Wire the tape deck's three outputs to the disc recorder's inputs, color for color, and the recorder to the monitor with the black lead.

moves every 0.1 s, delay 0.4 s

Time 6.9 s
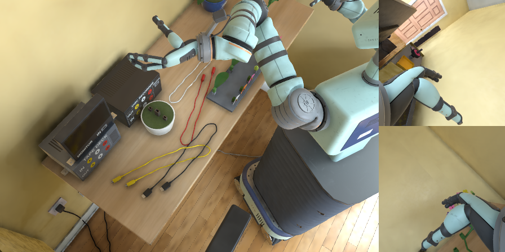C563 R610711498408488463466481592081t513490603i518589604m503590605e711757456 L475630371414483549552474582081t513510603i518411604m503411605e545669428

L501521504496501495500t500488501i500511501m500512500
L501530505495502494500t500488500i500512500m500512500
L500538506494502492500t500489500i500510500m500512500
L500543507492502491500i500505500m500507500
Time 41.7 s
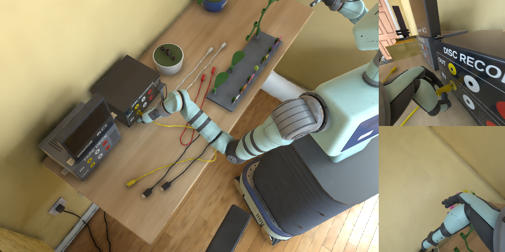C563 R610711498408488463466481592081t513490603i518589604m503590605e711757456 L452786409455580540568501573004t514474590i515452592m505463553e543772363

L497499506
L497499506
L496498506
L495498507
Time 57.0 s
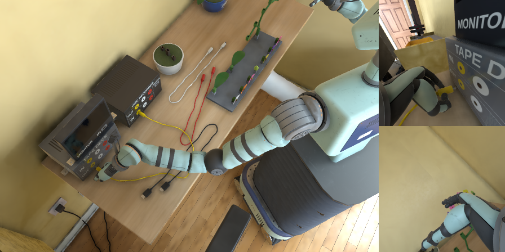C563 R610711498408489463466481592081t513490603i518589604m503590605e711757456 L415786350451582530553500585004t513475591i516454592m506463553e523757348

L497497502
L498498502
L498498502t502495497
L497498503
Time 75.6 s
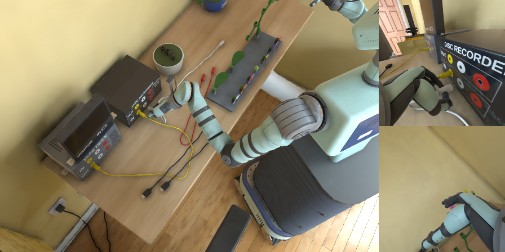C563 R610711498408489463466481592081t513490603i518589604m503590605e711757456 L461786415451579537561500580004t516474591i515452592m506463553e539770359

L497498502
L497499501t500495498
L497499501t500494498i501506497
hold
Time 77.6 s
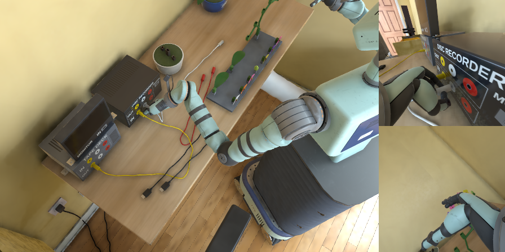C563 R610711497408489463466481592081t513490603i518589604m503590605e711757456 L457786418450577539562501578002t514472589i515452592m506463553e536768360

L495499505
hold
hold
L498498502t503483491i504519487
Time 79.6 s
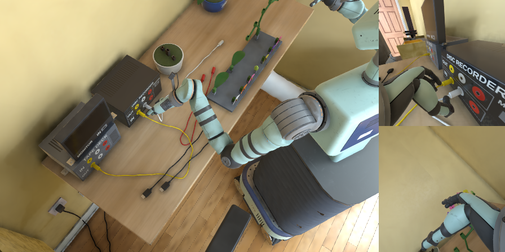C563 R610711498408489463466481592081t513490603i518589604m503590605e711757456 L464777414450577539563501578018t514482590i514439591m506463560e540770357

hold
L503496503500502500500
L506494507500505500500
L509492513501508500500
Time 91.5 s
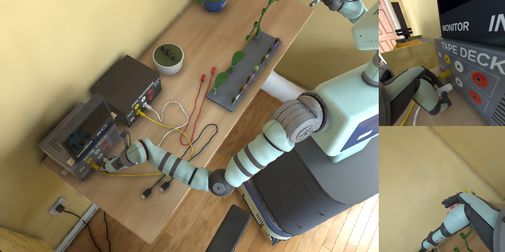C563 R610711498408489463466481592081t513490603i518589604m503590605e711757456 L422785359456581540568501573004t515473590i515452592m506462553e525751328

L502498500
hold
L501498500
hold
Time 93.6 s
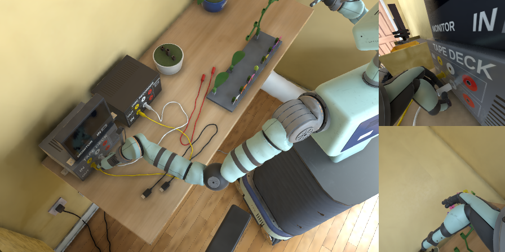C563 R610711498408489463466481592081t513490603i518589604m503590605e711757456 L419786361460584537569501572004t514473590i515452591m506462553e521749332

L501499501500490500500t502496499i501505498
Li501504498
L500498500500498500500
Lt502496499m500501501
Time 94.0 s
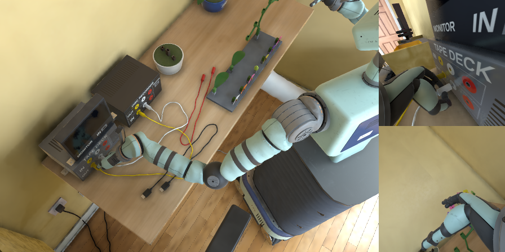C563 R610711498408489463466481592081t513490603i518589604m503590605e711757456 L419786361458584534564501577004t514473590i515452591m506462553e521750334

hold
Lt503494498i501505497m500501502
Lt503488495i502511494
Lt504481490i503517489
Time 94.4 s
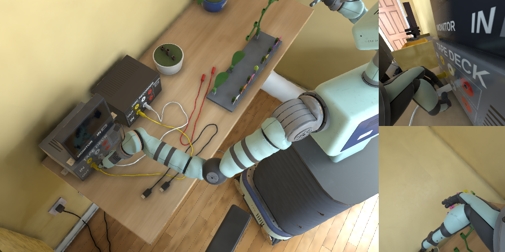C563 R610711498408489463466481592081t513490603i518589604m503590605e711757456 L419786361455584530557501582004t514473590i516452592m506462553e521752338

L499499501t504479488i504518487
L499499502i504518487m500499499
L498498503m500499498
L497498504t505480489
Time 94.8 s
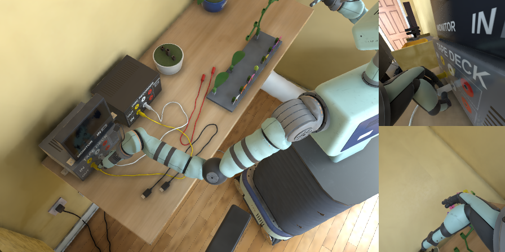C563 R610711498408489463466481592081t513490603i518589604m503590605e711757456 L419786361455584530557501582003t514473590i516452591m506463555e521752338

L497498504
L496498504
L495498505
L494498506
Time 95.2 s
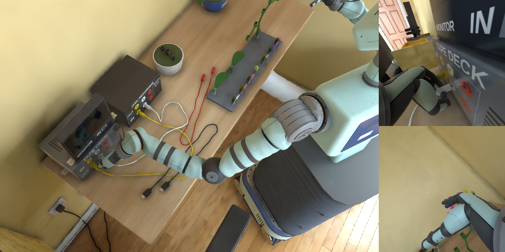C563 R610711497408489463466481592081t513490603i518589604m503590605e711757456 L418786361455584530557501582002t514472589i515452591m506462553e520752338

L494498505
L495498504t504480489
L495498505
hold
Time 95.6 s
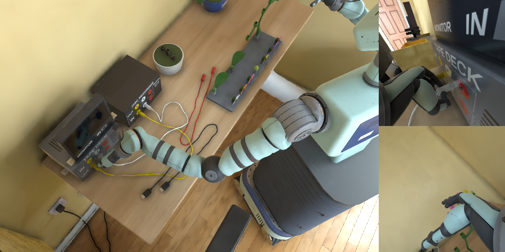C563 R610711497408488463466481592081t513490603i518589604m503590605e711757456 L417786362455584530557501582002t514472589i515452591m506462553e520751339

hold
hold
L495498505
L494498506
L493498507
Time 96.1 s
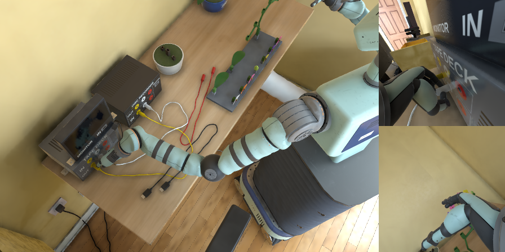C563 R611711497408488463466481592081t513490603i518589604m503590605e711757456 L417786362455584530556501583002t512471589i515452591m506462553e519751340

L492499508
hold
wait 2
L497499503t503490495i502511494
L500498500t501500500i500501500e501498493
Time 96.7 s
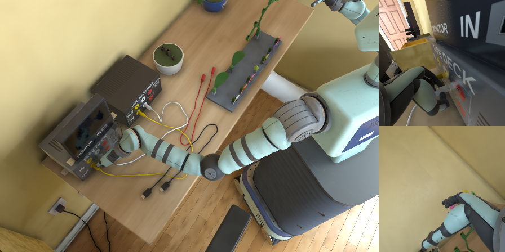C563 R611711497408488463466481592081t513490603i518589604m503590605e711757456 L417786363455584530556501583002t511471589i515452591m506462553e518751341

L501498500t500501500i499500500
Lt499502500i498499500
L501498500t499502500i499499499
Lt500503501i500498499
L502495499t501509501i499490499m500501503
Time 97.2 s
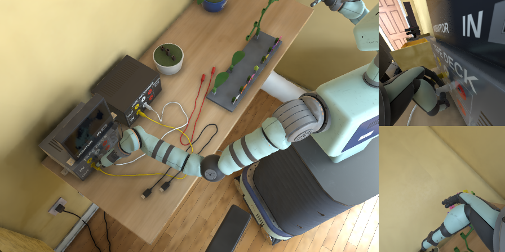C563 R610711498408488463466481592081t513490603i518589604m503590605e711757456 L417786363455584530557501582003t512472589i517451592m506462553e519751340

L504492498t502510502i499488499m500500505
L508487495t502506501i499492500m500500505
L513482491t502501500m500500505
L518479488m499501504
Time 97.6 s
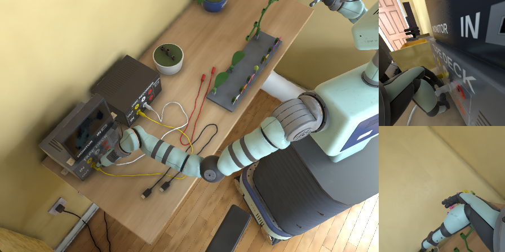C563 R610711498408489463466481592081t513490603i518589604m503590605e711757456 L417786363455584530557501582006t511474589i515449591m506462553e519750339

L521480486i500501500m499501504
L519484488t501500500
L514489491
L507494495
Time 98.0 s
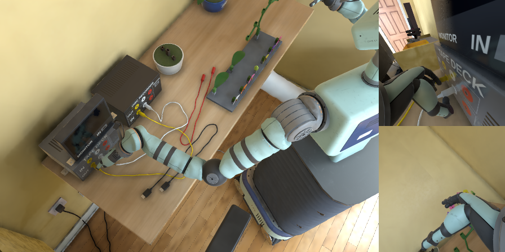C563 R610711498408489463466481592081t513490603i518589604m503590605e711757456 L420781361455584530557501582019t513483591i514438591m506463558e521751335

hold
hold
hold
L505498504500502500500
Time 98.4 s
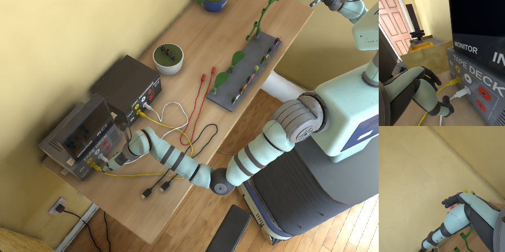C563 R610711498408489463466481592081t513490603i518589604m503590605e711757456 L427774355455584530557501582018t514482590i514439591m505464562e527753329

L510499510501505501500
L517499518501508501500e510504492
L524500525501512501500e512504490
L529501532501516501500e515506490
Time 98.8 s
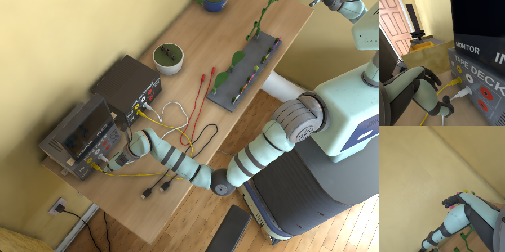C563 R610711498408489463466481592081t513490603i518589604m503590605e711757456 L428774355455584530557501582018t514482590i514439591m505464562e527753329

L533500536501518501500e515506491
L534501538501519500500e513505492
L534502539502519500500e511503493
L534502539502519500500e509502494
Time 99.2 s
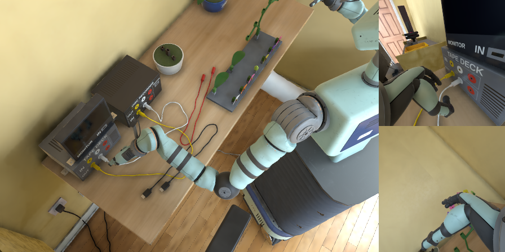C563 R610711498408489463466481592081t513490603i518589604m503590605e711757456 L435775363458583536566501575018t514482590i514439591m505464562e531755326

L534501539502519500500e506501496
L533502539502519500500e504501498
L533502540502519500500e502501499
L533502540502519500500e500501501
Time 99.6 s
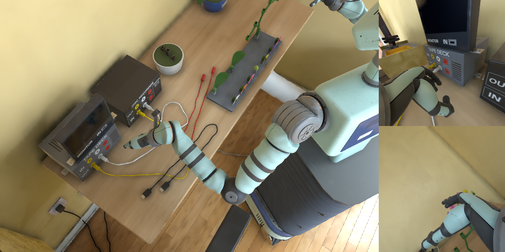C563 R610711498408489463466481592081t513490603i518589604m503590605e711757456 L449776380469582548584501554018t514482590i514439591m505464562e537757322

L533502539502519500500e497500503
L533501540502519500500
L533501540502519500500
L533502540502519499500
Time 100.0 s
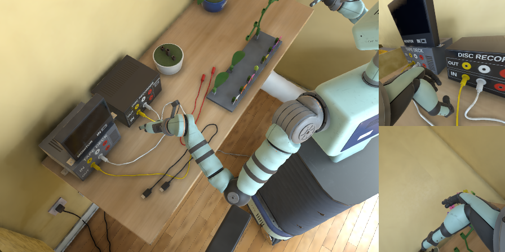C563 R610711498408489463466481592081t513490603i518589604m503590605e711757456 L464777398483581556596501528018t514482590i514439591m505464562e539758321

L533502540502519499500
L533501540502519500500
L532501540502519500500
L532502540502519499500
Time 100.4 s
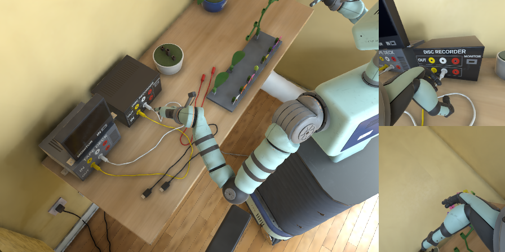C563 R610711498408489463466481592081t513490603i518589604m503590605e711757456 L479778415499580560600501501018t514482590i514439591m505464562e538759324

L532502539502519499500
L529501536501517499500
L524501530501514499500e486496521
L518500521501511500500
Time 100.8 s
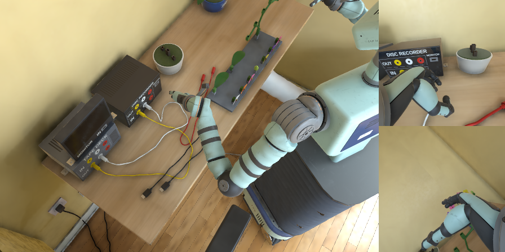C563 R610711498408489463466481592081t513490603i518589604m503590605e711757456 L494780433516578560596501473018t514482590i514439591m505464562e534760330

L511499513501507500500
L505498506
L502499501
hold
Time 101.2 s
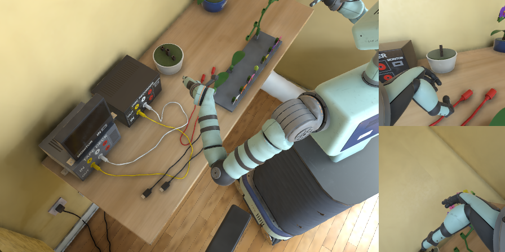C563 R610711498408489463466481592081t513490603i518589604m503590605e711757456 L508781449532577555587500450018t514482590i514439591m505464562e528759340

hold
hold
hold
hold
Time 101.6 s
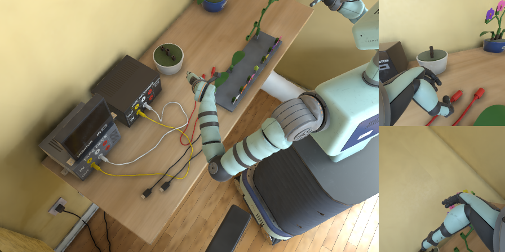C563 R610711498408489463466481592081t513490603i518589604m503590605e711757456 L511782452535577554583500445018t514482590i514439591m505464562e527759342

L500498499
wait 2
L503504504500501500500
L506509508
L508514512500501500500
L509517514500501500500
L508516511
L505512506
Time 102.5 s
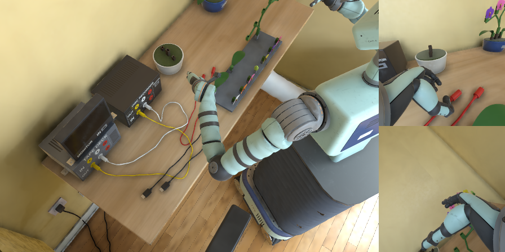C563 R610711498408489463466481592081t513490603i518589604m503590605e711757456 L511783453536577553583500444018t514482590i514439591m505464562e527759343

L503508502
L501504501500500500500
L501501500
hold
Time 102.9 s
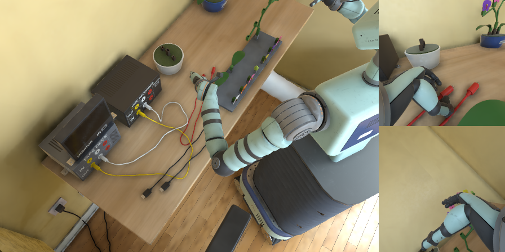C563 R610711498408489463466481592081t513490603i518589604m503590605e711757456 L515791459537577553582500443018t514482590i514439591m505464562e530763348

hold
Lt500497500i500502500
Lt500495500i500504500
Li500504500
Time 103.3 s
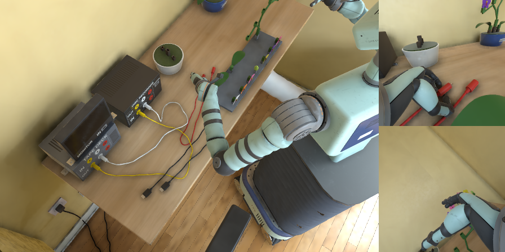C563 R610711498408489463466481592081t513490603i518589604m503590605e711757456 L515793459537577553582500443018t514482590i514439591m505464562e531764349

L500500500i500504500
Li501504501
Lt500497500i501504501
Lt500497500i501505500
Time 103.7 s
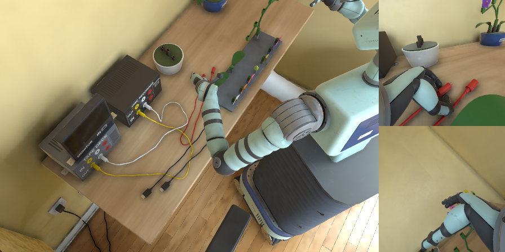C563 R610711498408489463466481592081t513490603i518589604m503590605e711757456 L515793459537577553582500443015t514481590i514442591m505464562e531764349

Lt499496500i500505500
Lt499496500i500505500
Lt499496500i500505500
Lt499496500i500505500
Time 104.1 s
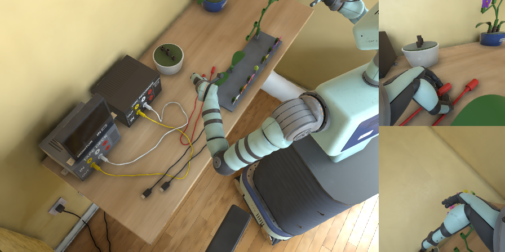C563 R610711498408488463466481592081t513490603i518589604m503590605e711757456 L515793459537577553582500443011t515478591i515446592m505464562e531764349

Lt499499499i500502499
Lt500495497i501505497m500500499
Lt500491496i502509495m501500497
L500499499t500489496i502510495
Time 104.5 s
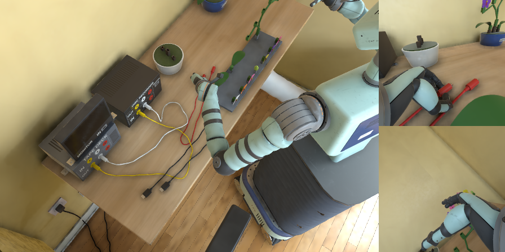C563 R610711498408488463466481592081t513490603i518589604m503590605e711757456 L515793459537577553582500443006t515476591i515451592m505464562e531764349

L500496499m500500497
L500492499t500490496m500500497
L501484499t501491497i501508496
L501477499t501495498i501506497m500500497
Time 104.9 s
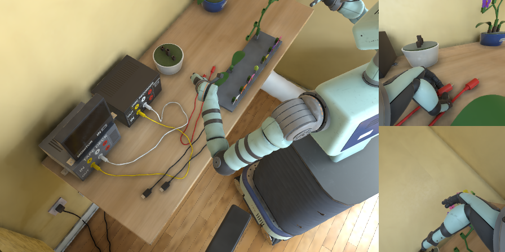C563 R610711498408488463466481592081t513490603i518589604m503590605e711757456 L515793459537577553582500443004t515475590i516453591m505464560e531764349

L500477499i501505498
L500482500m500500497
L501489500
Lm500499498
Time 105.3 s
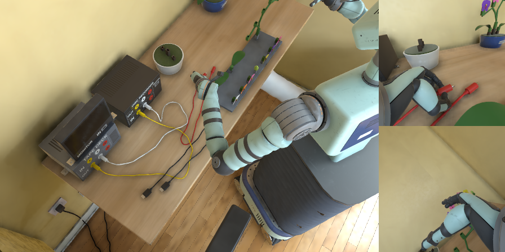C563 R610711498408489463466481592081t513490603i518589604m503590605e711757456 L515788459536577553582500443003t514474590i515453592m505464557e530764349

hold
hold
L496498494500498500500
L492497488500496500500
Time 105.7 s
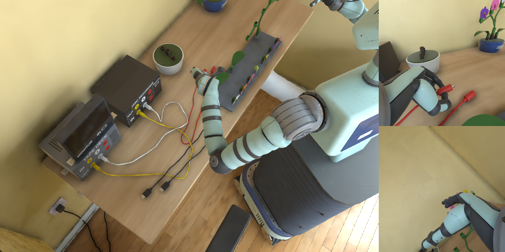C563 R610711498408489463466481592081t513490603i518589604m503590605e711757456 L515782459537577553582500443004t514474590i516452593m505463554e528762350

L486495480500492500500
L480493472499488500500
L475492465499485501500i501506496
L471491461500483501500t501494498i501507496
L469492459500482501500i501508495
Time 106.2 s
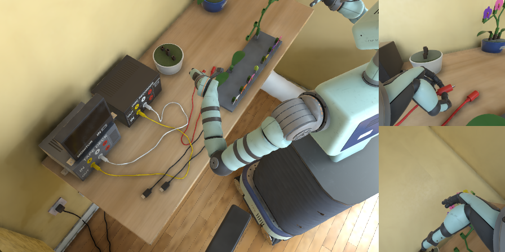C563 R610711498408488463466481592081t513490603i518589604m503590605e711757456 L513782457535577554584500446004t514474590i516452593m505463553e528762348

L469494459499481500500t501492497
L469495459499481500500t501491496i501509494
L469497460499481501500t502490496i502510494
L468498460499481501500e508500487
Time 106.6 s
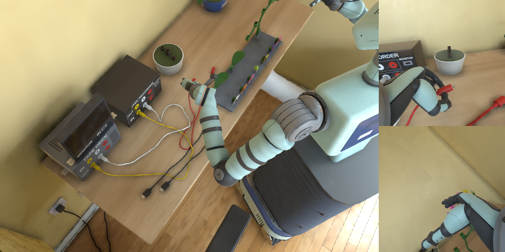C563 R610711498408489463466481592081t513490603i518589604m503590605e711757456 L501779443522577560594500465004t514474590i516453592m505463553e532761337

L468498459499481500500e506499489
L468499459499481500500t501491496e507500493
L468500460499481500500e507501496
L469502460499481500500e505502498
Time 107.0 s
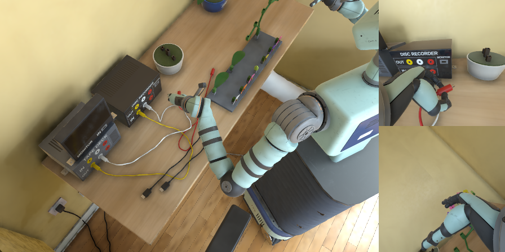C563 R610711498408489463466481592081t513490603i518589604m503590605e711757456 L487777425505578563600500493004t514474590i515453592m505463553e537762329

L468502460499481500500
L468503460499481500500
L468504460498481500500
L469505461498481500500e497501506
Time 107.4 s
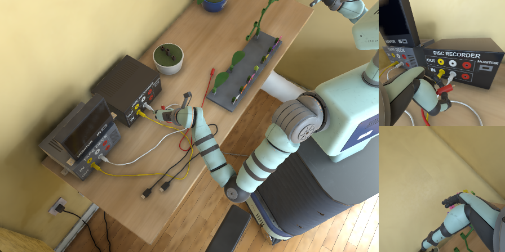C563 R610711498408489463466481592081t513490603i518589604m503590605e711757456 L471777407487578561598500521003t514474590i517453592m505463553e540761325

L469506461499481500500e494500506
L469507461499481500500e492500508
L468508463499482500500e490499511
L469507469499484500500e487498514
